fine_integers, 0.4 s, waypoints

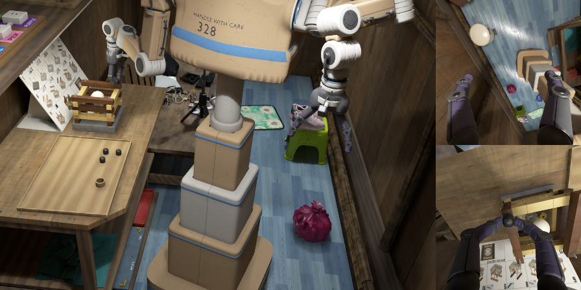R -76 -539 172, 0 -1 -100, 100 8 0, 14, tips 0 -15 145, 0 15 145. L 400 394 467, 0 0 -100, 0 -100 0, 126, tips 0 75 146, 0 -74 147. Base. Camera 1413 493 1113, -77 -28 -57, -39 92 7
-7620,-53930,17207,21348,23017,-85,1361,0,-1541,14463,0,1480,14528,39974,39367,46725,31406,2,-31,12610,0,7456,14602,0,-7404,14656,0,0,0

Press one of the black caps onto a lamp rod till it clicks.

-7699,-53746,16407,21448,22944,-12,32,0,681,13364,0,-1832,12654,39962,39365,46729,31399,-1,-31,12610,0,7456,14602,0,-7404,14656,-68,-24,0
